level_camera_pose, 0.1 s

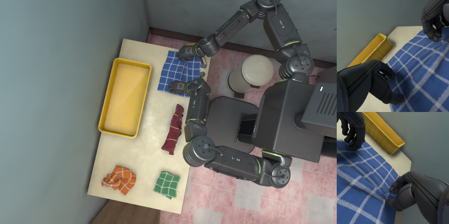R 85 983 362, -1 100 0, -98 -1 18, 18, tips 13 25 104, 17 55 105, 3 57 105, -11 52 102, -24 53 92. L 50 978 207, -1 100 0, 96 1 -28, 48, tips 12 -8 105, 18 -68 105, 3 -70 106, -10 -68 102, -23 -70 92. Base. Camera 995, 0 100 8, 100 0 0
R521746340499600500402499518018t500500500i500500500m500500500r500500500l500500500 L513745302499600500596501472048t500500500i500500500m500500500r500500500l500500500 B500500500

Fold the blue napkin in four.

R521747340499600500402499518019t500499501i500501500r500499500l500499500 L514745301499600500596501472044t500497500m500501500
